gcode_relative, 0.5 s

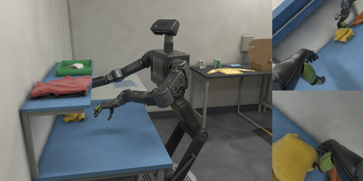R 716 -293 847, 5 -1 -100, 99 -9 5, 31, tips 15 24 124, 21 69 125, 4 70 125, -13 70 122, -28 73 109. L 517 100 946, 32 -13 -94, -87 34 -35, 67, tips 15 -6 124, 21 -88 125, 4 -88 125, -12 -89 122, -27 -89 109. Base. Camera 742 1478 1574, -29 -90 -31, -95 31 -1

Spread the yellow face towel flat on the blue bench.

T1 G91 G1 X0.8 Y0.5 Z-3.9 A0.0 B0.0 C0.0 S31.5
T2 G91 G1 X0.0 Y0.0 Z0.0 A0.0 B0.0 C0.0 S67.5
